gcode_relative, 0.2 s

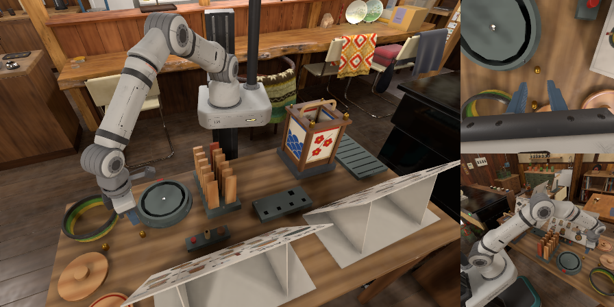R 646 -305 116, 0 0 -100, 89 46 0, 33. Base. Camera 1044 -35 693, -74 4 -67, 7 100 -2

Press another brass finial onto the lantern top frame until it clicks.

G91 G1 X0.2 Y-2.5 Z-31.9 A0.0 B0.0 C-0.2 S32.9
